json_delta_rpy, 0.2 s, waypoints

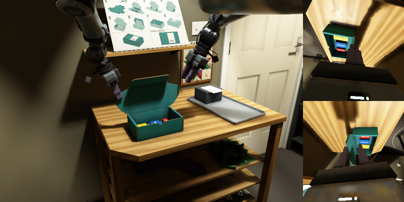R 586 -151 1017, 20 41 -89, -97 -5 -24, 30. L 625 163 968, 0 -35 -94, 100 0 0, 2. Base. Camera -293 367 1308, 87 -34 -37, -37 -93 -3

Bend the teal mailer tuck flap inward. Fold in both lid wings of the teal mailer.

{"right": {"position": {"x": 18.2, "y": 2.5, "z": -0.7}, "rotation": {"roll": -3.2, "pitch": 12.3, "yaw": -2.8}}, "left": {"position": {"x": -0.2, "y": 0.1, "z": 0.4}, "rotation": {"roll": -0.4, "pitch": 0.0, "yaw": 0.0}, "grip": 0.00}, "base": {"forward": 0.1, "left": 0.0, "turn_left": 0.0}}
